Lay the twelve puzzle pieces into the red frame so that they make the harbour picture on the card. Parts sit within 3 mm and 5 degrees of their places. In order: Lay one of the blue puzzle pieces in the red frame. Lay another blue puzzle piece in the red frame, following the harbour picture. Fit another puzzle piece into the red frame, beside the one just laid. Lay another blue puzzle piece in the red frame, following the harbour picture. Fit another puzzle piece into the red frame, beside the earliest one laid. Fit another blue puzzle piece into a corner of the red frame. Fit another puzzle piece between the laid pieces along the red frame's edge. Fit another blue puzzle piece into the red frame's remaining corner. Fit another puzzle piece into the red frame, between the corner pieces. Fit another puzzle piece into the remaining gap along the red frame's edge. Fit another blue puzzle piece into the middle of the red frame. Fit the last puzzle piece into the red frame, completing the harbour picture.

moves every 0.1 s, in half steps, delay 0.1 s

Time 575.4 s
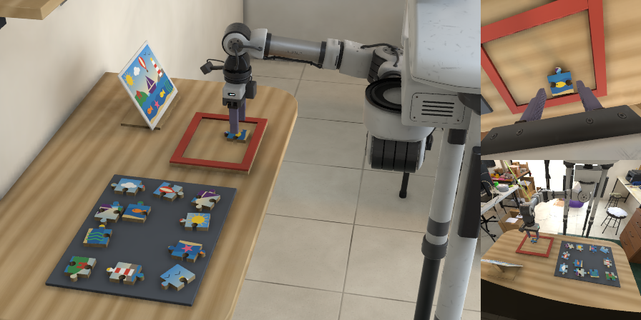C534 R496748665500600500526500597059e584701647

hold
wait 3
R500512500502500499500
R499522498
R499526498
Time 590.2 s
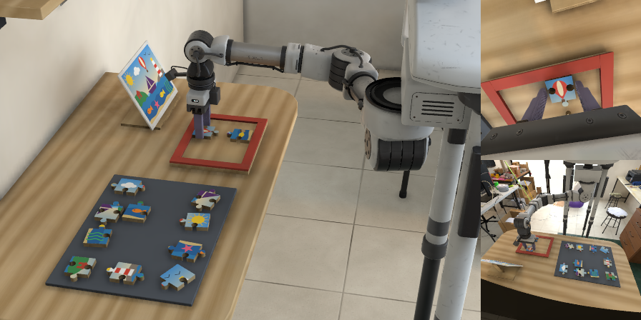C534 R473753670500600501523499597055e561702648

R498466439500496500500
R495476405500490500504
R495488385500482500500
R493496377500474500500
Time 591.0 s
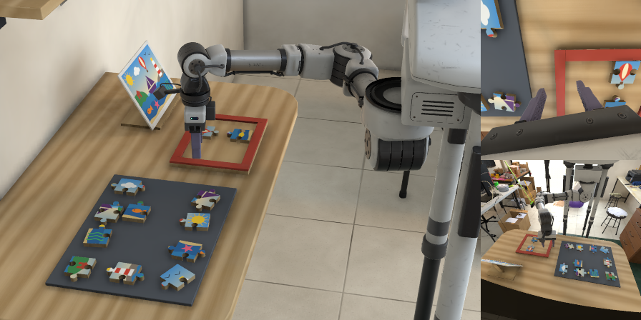C534 R471746632499600501498499600059e560700647

R494500375500466500500
R492500375498468501500
R494504375497468499500
R492500375499466498500
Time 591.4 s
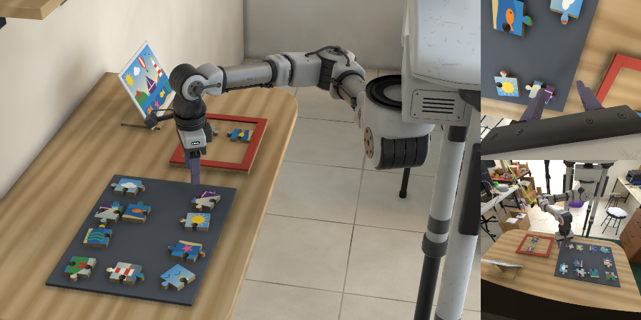C534 R470747605499600501473499596059e550700645

R492500375500466500500
R494500375500466500500
R494500375498466501500e413506457
R494500375497466499500
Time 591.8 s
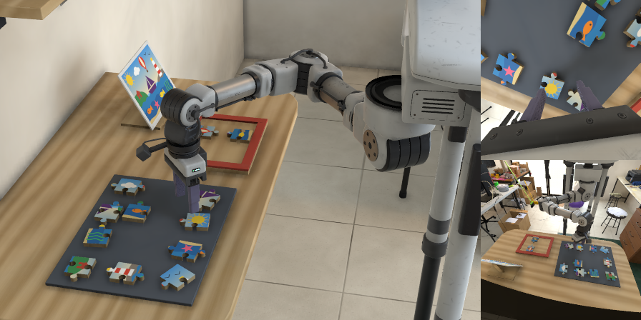C534 R468747578500600501450499587059e534699640

R493500377497468499500
R493500382500472500500
R493502386500476500500
R493502401500484500500
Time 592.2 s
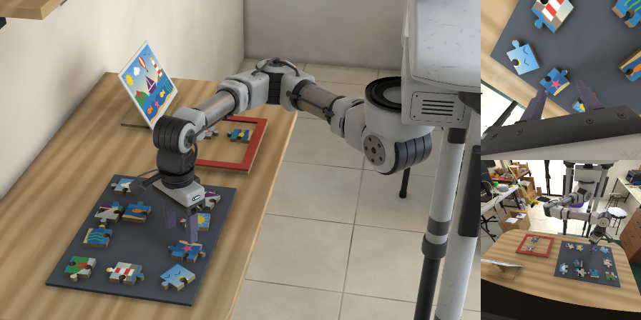C534 R467747552500600500431500573059e515699628

R496504425498492501500
R498504448498496501500
R499506465
R500508480
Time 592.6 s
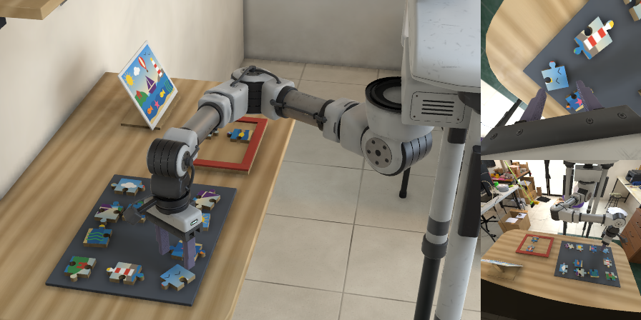C534 R465748535500600500425500567059e504698617

R499510494
R500508500
hold
R500500500
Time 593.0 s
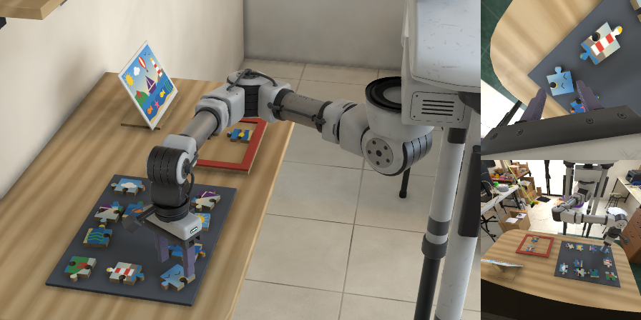C534 R465749532500600500425500566059e502699615

hold
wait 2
R500510500
R499520498501502502500
R499526498e497516495
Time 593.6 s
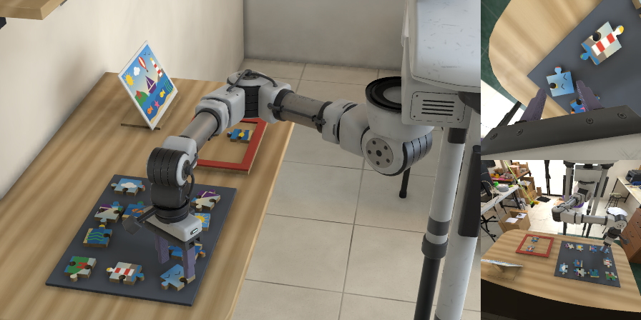C534 R465751532500600500425500567059e502699615

R499522498e498516496
R500518500e498510496
R500510500e502506499
hold
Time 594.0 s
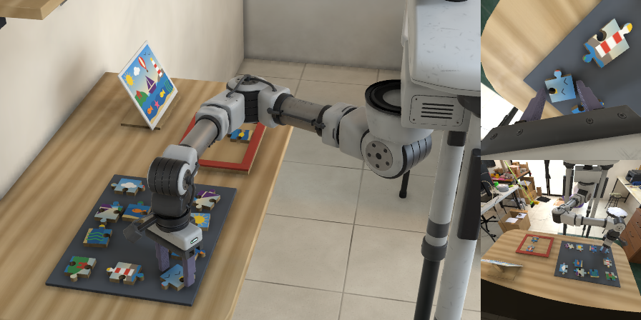C534 R465755532499600500426499567059e502702615

R500502500
hold
hold
R500498500500500500460
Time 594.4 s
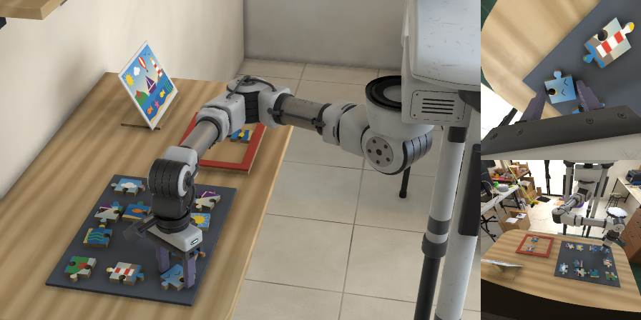C534 R465756532499600500426499567059e502703615

R500498500500500500460
R500500500500500500460
hold
R500500500500500500460
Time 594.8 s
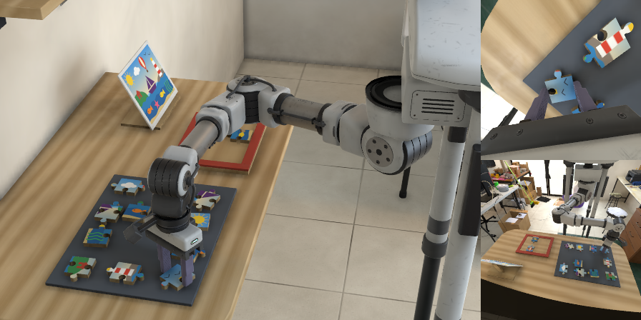C534 R465755532499600500426499567048e502702615

R500500500500500500490
R500500500500500500490
R500500500500500500490
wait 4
R500484500
R501466506
R502458537500498500500
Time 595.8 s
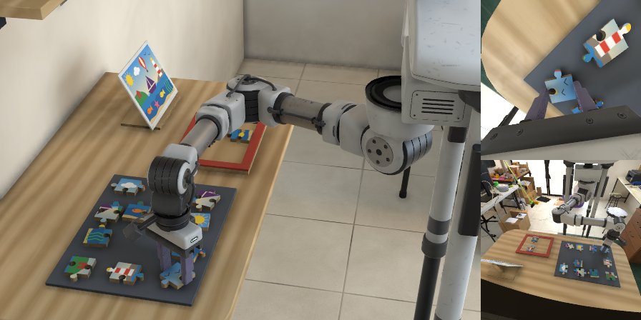C534 R465753532499600500426499567048e502702615

R505462573
R508472602500496500500
R509486617502492499500
R508496625502488499500e589508571
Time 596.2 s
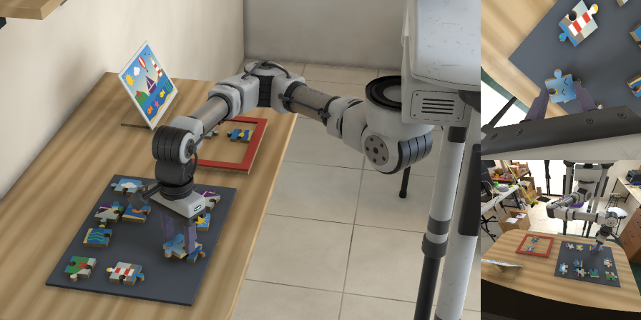C534 R467746549499600500424499565048e511698624

R508500625500486500500
R508500625501484502500
R510500624503484501500
R510500624502486499500
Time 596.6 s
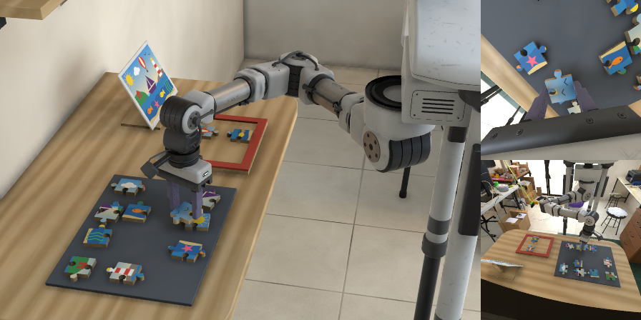C534 R468746576499600500418499557048e530699638

R508500625500486500500
R509500626500484500500
R510500624502484499500e566506518
R510500624502486499500
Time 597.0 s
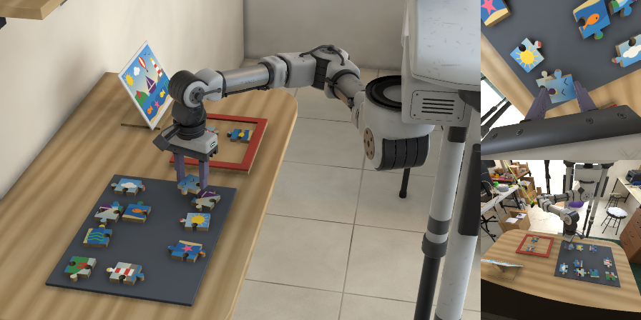C534 R471746603499600500412499547048e548699645

R508502625500486500500
R509502626501484502500
R508500625503484501500
R508500625503486501500
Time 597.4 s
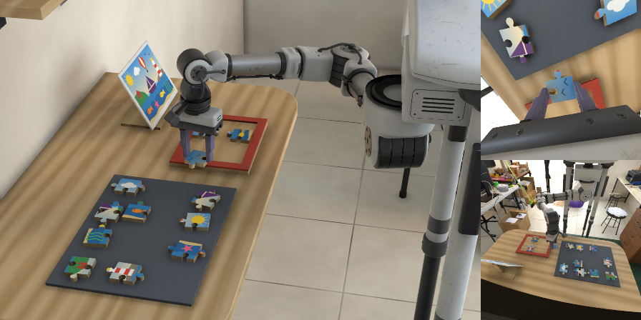C534 R473746629499600500407499537048e560700647

R508500625502486499500
R508500625500484500500
R510500624500486500500e504500500
R509502617503488501500
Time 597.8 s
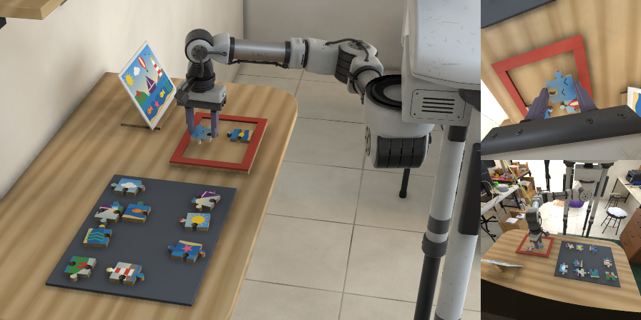C534 R475746656500600500404500527048e564698648

R506506608503492501500
R503508587
R504510565502498499500
R502510541
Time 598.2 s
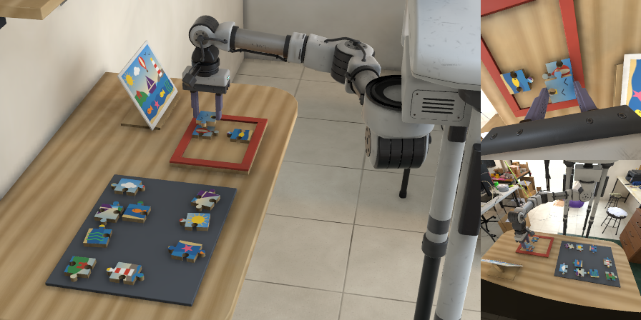C534 R477747677500600500403500523048e563697648

R499512522
R498512510
R499510503
hold
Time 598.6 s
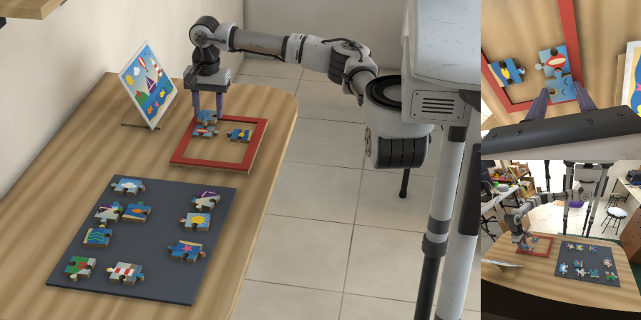C534 R477750682500600501402500522048e561698648

hold
hold
R500500500
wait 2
R500502500
R502504499497502499500
R502506499
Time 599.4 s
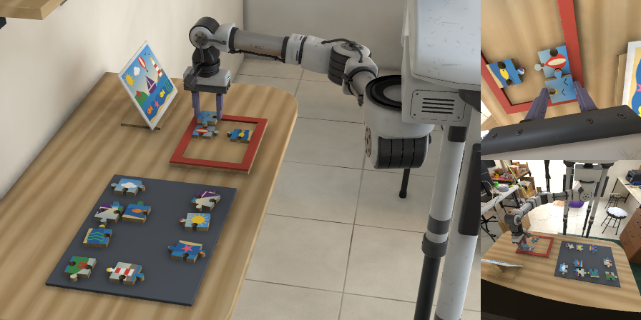C534 R477750681500600501402500522048e561698648

R499506498
R499508498
R500508500
R500508500
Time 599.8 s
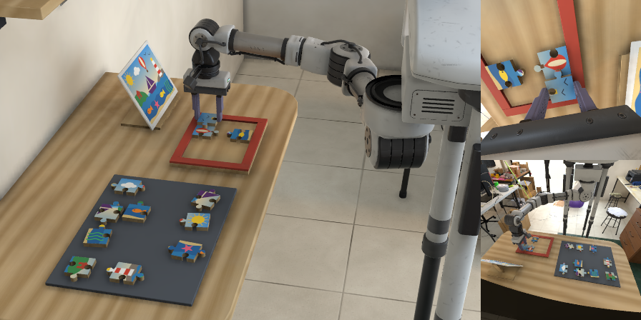C534 R477752681501600500403501523048e560699647

R500510500
R500510500
R501508502
hold
